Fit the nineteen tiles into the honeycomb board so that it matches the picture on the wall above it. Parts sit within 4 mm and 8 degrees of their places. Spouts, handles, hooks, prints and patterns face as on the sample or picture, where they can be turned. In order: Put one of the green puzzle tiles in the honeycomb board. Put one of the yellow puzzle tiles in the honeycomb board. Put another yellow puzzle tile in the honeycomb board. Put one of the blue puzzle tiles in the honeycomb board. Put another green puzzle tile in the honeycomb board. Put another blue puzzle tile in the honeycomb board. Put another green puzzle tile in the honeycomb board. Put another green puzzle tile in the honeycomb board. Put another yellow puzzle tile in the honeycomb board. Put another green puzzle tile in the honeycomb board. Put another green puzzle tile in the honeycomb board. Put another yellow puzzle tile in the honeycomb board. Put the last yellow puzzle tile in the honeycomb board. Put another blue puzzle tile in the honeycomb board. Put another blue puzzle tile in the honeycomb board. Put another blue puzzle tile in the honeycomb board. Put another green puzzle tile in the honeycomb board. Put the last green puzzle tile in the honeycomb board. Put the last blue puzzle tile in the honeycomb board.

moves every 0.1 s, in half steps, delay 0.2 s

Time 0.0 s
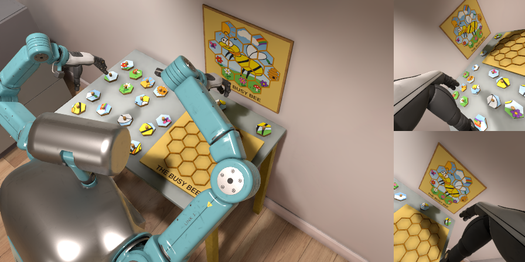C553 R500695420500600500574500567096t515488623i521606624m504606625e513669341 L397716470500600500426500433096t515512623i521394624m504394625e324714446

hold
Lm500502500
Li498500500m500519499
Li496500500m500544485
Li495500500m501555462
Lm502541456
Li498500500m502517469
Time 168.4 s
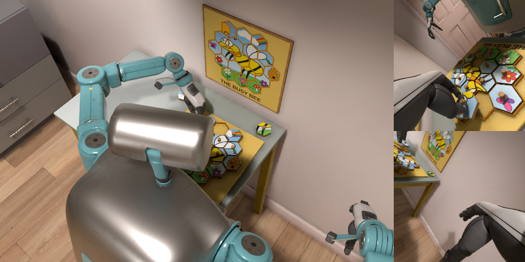C553 R591730334500600500540500592096t515488623i521606624m504606625e555681245 L485759458501600500443500582001t515464624i516442625m507455563e408707456

L494508493498520501500
L498506499
hold
hold
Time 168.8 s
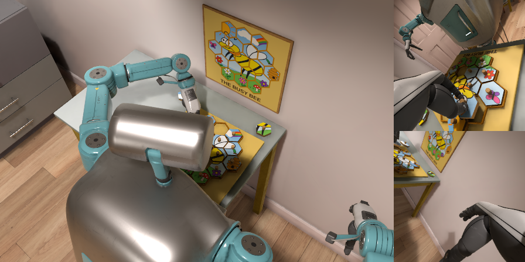C553 R590730334500600500540500592096t515488623i521606624m504606625e555681245 L484760456501600500459501591001t515464624i516442625m507455563e411708456

hold
L501510502501498502500
L499518504502496501500
L499524502
L498524501
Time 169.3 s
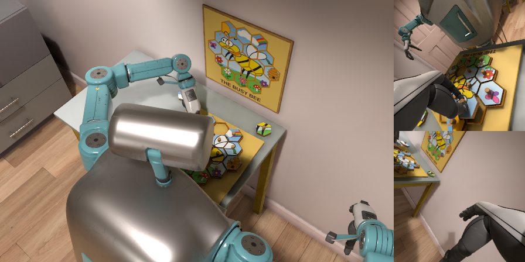C553 R591730334500600500540500592096t515488623i521606624m504606625e555681245 L484762456500600500458500591001t515464624i516442625m507455563e411709456

L500522500
L501516502
L500512500
L500508500t500493498i501507498
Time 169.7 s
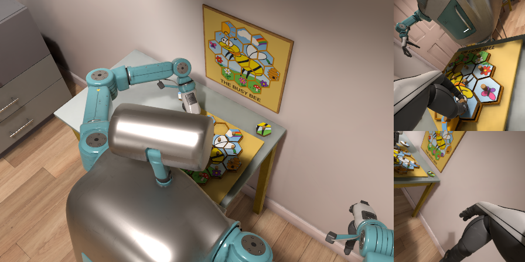C553 R591730334500600500540500592096t515488623i521606624m504606625e555681245 L483767456500600501458499591001t515464624i516442625m507455563e411711456

Lt500497499i500502499
Lt500501500i500499500
Lt500501500i500499500
Lt500502500i500498500
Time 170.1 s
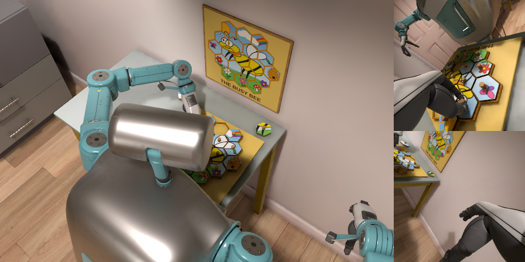C553 R591730334500600500540500592096t515488623i521606624m504606625e555681245 L483768457500600501458499591003t515466624i516441625m507455563e411711456

Lt501502500i500498500
Lt500503500i499497500
Lt500502500
hold
Li500499500
Lt500502500i500498500m500500501
L500494500t500503500i500496500m500500502
L500486500t500503500m500501507
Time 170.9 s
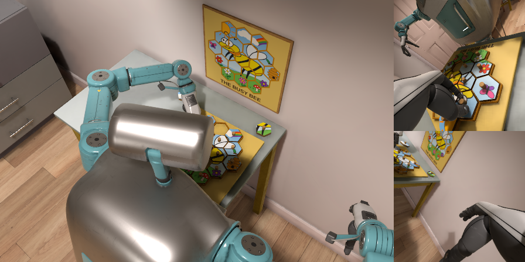C553 R591730334500600500540500592096t515488623i521606624m504606625e555681245 L483768457500600501458499591008t515469624i515438625m507455563e411711456

L500474500t500502500m500501505
L504468499500498500500m500502505
L524468498499492498500t500501500m500501504e511482503
L549470498499484498500
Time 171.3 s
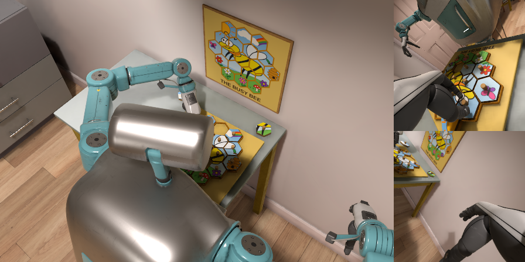C553 R591730334500600500540500592096t515488623i521606624m504606625e555681245 L483764457500600501458499591012t515472624i515434625m507457569e411709456

L580480496500472500500
L606492495500464500500m500499502
L622498493500460500500
L626498492500456500500e584496499
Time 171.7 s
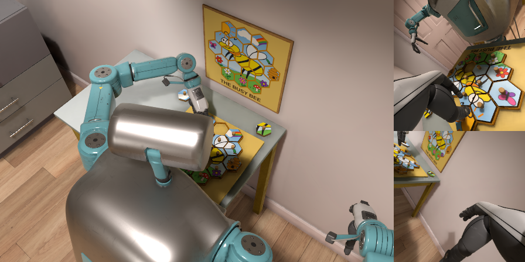C553 R590730334500600500540500592096t515488623i521606624m504606625e555680245 L496759456500600501444500583012t515473624i515434625m507458572e421708457

L628498493500456500500m499499501e587492492
L628502493501456498500e592492486
L628506493501456498500e593496478
L625512494501458498500e596498471
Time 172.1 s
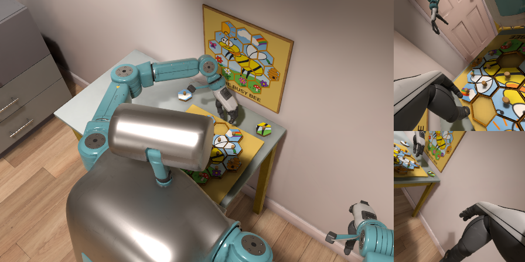C553 R591730334500600500540500592096t515488623i521606624m504606625e555681245 L526759454499600500419499559013t515473624i515434625m506456574e440707455

L608520494501462498500
L588522496501470498500
L555520498502480499500
L527518499502490499500
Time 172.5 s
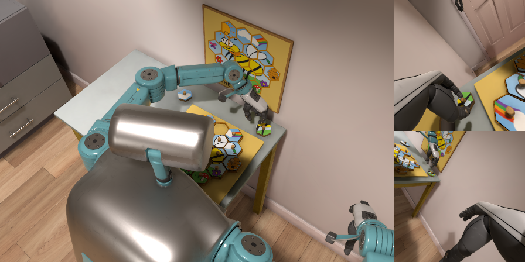C553 R591730334500600500540500592096t515488623i521606624m504606625e555681245 L549762453500600500407500536013t515473624i515434625m506456574e458707449

L507512502
L501508502
hold
hold
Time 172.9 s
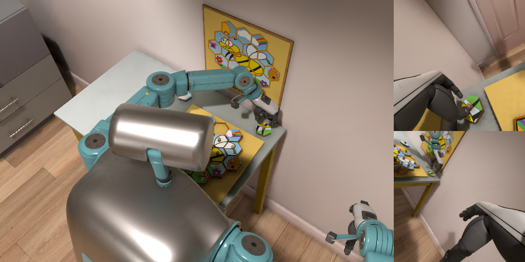C553 R590730334500600500540500592096t515488623i521606624m504606625e555681245 L552765453500600500405500531013t515473624i515434625m506456574e461708447

hold
L500508500
L501518502t500498500i500502500
L501526502
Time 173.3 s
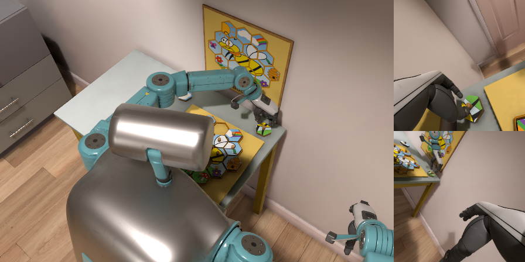C553 R591730334500600500540500592096t515488623i521606624m504606625e555681245 L552765453500600501405500531013t515473624i515434625m506456574e461709447

L500526500t501494499i501506499m500500498
L499522498t501500500i499500500m500500501
L500514500t500497499i500503499m501500500
L501508502t499500501i499499501m500500501
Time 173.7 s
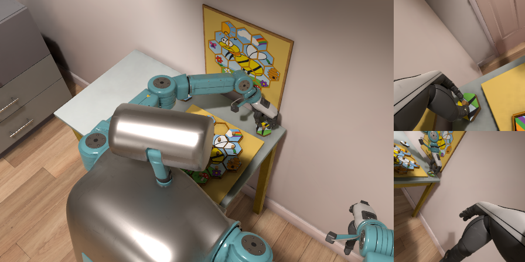C553 R591730334500600500540500592096t515488623i521606624m504606625e555681245 L552771453500600501405500531008t516469624i516436625m506456574e462712446

Lt499498501i500503501
Lt500497501
Lt500495500i500505500
Lt500499500i501507500
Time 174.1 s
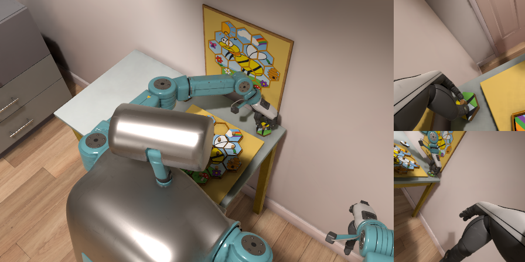C553 R590730334500600500540500592096t515488623i521606624m504606625e555681245 L552771453500600501405500531005t515468625i515438626m506456574e462712445

Li501507500
Li501507499
Lt500495499i500504499
Lt501490497i501507497m500500499
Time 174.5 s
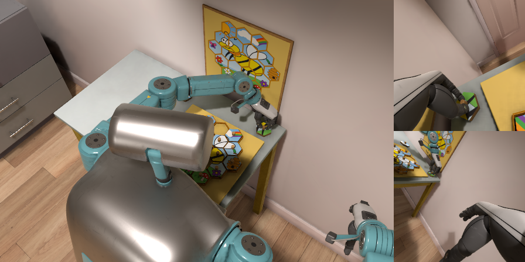C553 R591730334500600500540500592096t515488623i521606624m504606625e555681245 L552771453500600501405500531003t515468625i516444626m506456574e462712445

Lt502486496i502510496m500500497
Lt501486496i502511496
L500500500m500500497
L500492500t501488496m500500497
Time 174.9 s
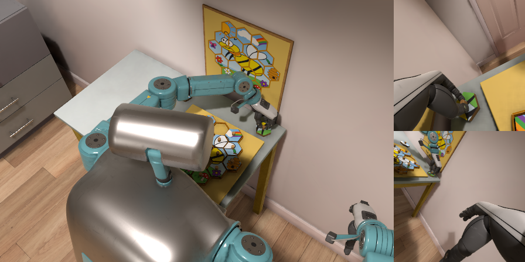C553 R590730334500600500540500592096t515488623i521606624m504606625e555681245 L552771453500600501405500531001t515466625i516444626m506456571e462712445

L499480498m500500497
L498462499
L490450494498502501500m500500497e487468512
L471450483498508501500e464466522
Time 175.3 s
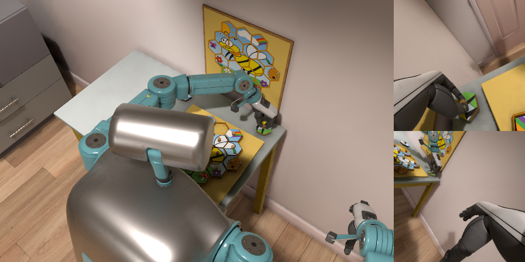C553 R591730334500600500540500592096t515488623i521606624m504606625e555681245 L552766453500600501405500532001t515466624i516444626m506456568e461710446

L448456468500514500500e442470532
L423472452500522500500m500500497e422482535
L406486440500528500500e412490534
L396494436498530501500e406496527
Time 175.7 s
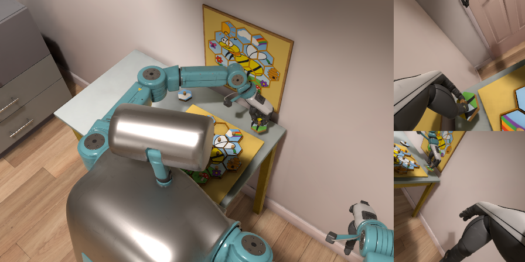C553 R591730334500600500540500592096t515488623i521606624m504606625e555681245 L539758445500600501410500543001t515466624i516444626m506456565e450704452

L394498435498530501500m500499498e410498519
L394500435498530501500e417500514
L393502433499530502500e420502509
L394504435499530502500e424502503
